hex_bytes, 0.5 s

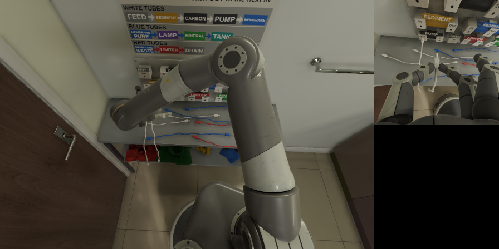R -177 723 515, 11 75 65, 99 -9 -6, 7, tips 0 -17 175, 30 95 176, 0 14 177, -30 95 176. Base. Head 22 60. Camera 1780, 0 86 50, 100 0 0

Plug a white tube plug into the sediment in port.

9CF60FD578497C6909FFF800800800800800800800800800800800800800800800800800
